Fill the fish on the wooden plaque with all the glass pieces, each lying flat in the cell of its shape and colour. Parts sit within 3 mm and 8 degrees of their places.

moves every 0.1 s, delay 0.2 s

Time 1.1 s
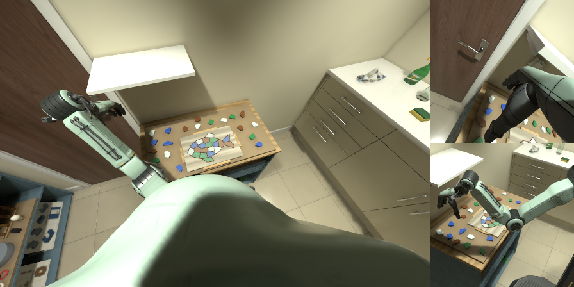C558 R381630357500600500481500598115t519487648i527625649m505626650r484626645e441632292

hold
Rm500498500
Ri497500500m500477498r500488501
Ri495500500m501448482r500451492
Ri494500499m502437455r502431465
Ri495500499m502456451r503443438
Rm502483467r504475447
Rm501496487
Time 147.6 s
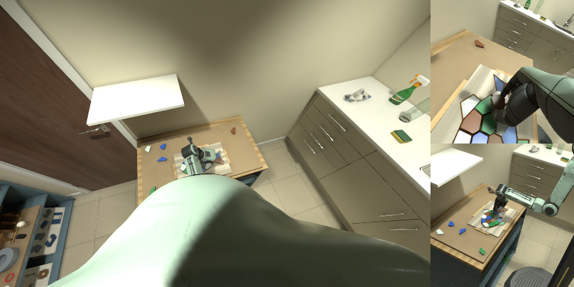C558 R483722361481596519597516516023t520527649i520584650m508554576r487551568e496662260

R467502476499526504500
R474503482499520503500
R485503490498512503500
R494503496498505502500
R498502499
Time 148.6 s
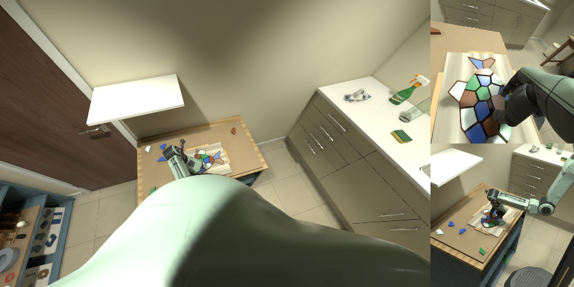C558 R466724349486595527592522469023t518527649i520584650m508554576r486552567e489661266

R500506500500501501500t502509498
R501512500
R501513500501501500500
R501510500501501500500
R500507500
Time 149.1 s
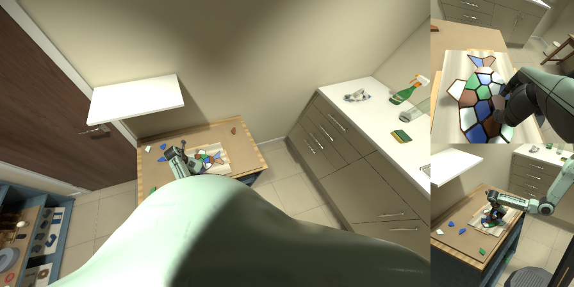C558 R466727349486595527592523468022t519527649i520584650m508554576r486552567e489661266

R500504500
hold
hold
hold
R500501500t500504499i500496499
Rt500499500i500499500
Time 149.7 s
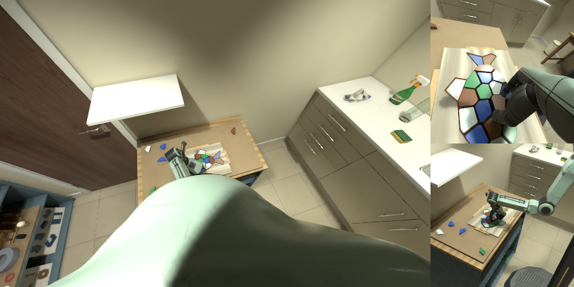C558 R466730349486595528592523467022t519528649i520584650m508554576r486552567e489661266

Ri500501500
hold
R500496499t500499500i500501500
R500492500i500501500m500500501r500500501
R498488501500498500500t500497500i500504500m500499506r500498505
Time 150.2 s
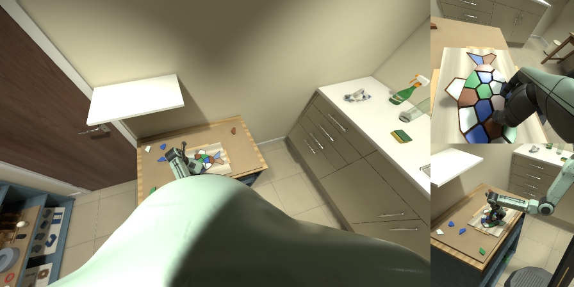C558 R466730349486595528592523467025t519526649i520586650m508554576r486552567e489661266

R493485502500494499500m500500507r501497508
R482486505499485498500m500500507r501497508
R470488510499476497500m500500507r500499506
R460494513500467495500m500499506r500500504
R452498515500460495500
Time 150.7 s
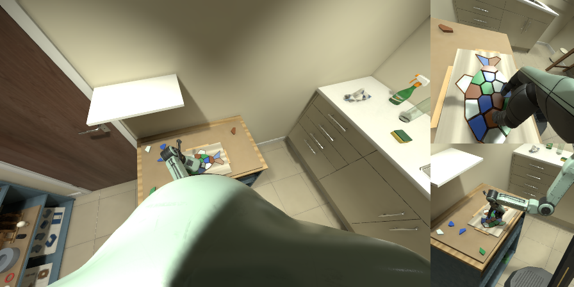C558 R461723350483596524596521483029t519523649i520590650m508553584r487548576e488661266

R448499516501457495500
R448500516502457495500
R448500516503457496500
R448499516504457497500
R448501515505457497500
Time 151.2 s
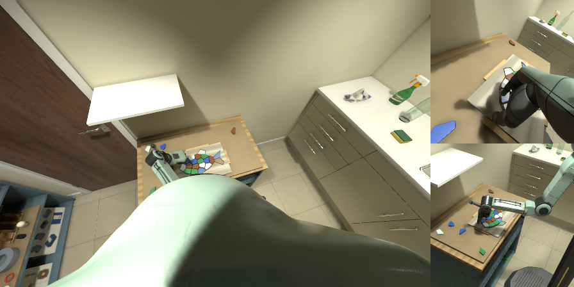C558 R431722358480598510578510562029t519523649i520590650m508552589r487548579e480659269

R450502514505458498500
R458505512505465500500
R468507510504473501500
R481508506503483501500
R491508503501492501500
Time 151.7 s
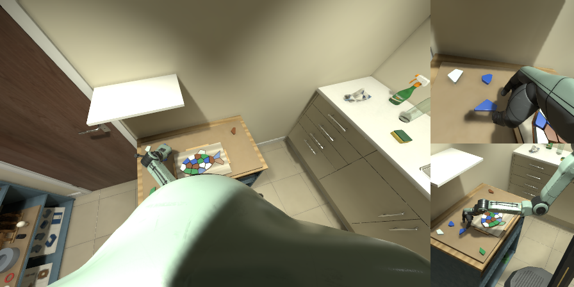C558 R406724364480598503520501598029t519523649i520590650m508552589r487548579e476657272

R497507501
R500504500
R501502500
hold
hold
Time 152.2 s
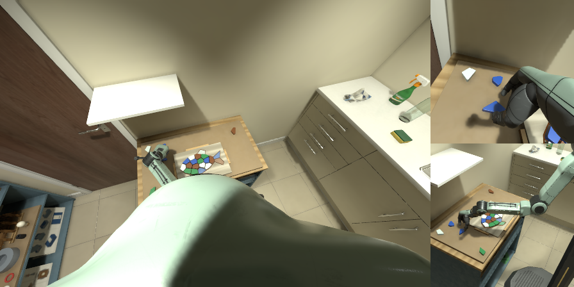C558 R404727365480598502513500599029t519523649i520590650m508552589r487548579e475657273

hold
R500508500t500503500i500497500
R500516500
R500516501501499500500t500501500i500499500
R500512501t500501500i500499500
R500508500t500505499i500495499m500500499r500500499
